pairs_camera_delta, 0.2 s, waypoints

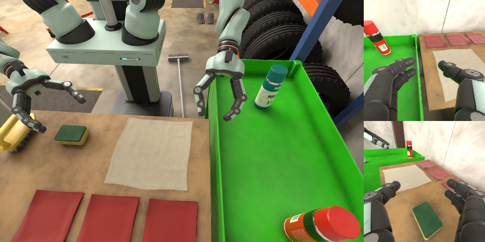R -376 -28 533, 75 66 -9, -61 63 -48, 112, tips 0 -71 177, 15 64 178, -15 64 178. L 106 -26 516, -17 98 -5, -98 -17 6, 54, tips 0 45 177, 15 -31 178, -15 -31 178. Camera 1345, -2 -60 -80

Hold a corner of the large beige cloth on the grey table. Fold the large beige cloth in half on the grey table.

R: position x=+17 y=-1 z=+8 rotation rx=+1.7 ry=-2.5 rz=+0.6 grip=-8 thumb thumb_x=+0 thumb_y=+4 thumb_z=+0 index index_x=+0 index_y=-5 index_z=+0 middle middle_x=+0 middle_y=-5 middle_z=+0 | L: position x=-35 y=+24 z=-6 rotation rx=+5.0 ry=-3.3 rz=-0.8 grip=-15 thumb thumb_x=+0 thumb_y=-11 thumb_z=+0 index index_x=+0 index_y=+6 index_z=+0 middle middle_x=+0 middle_y=+6 middle_z=+0
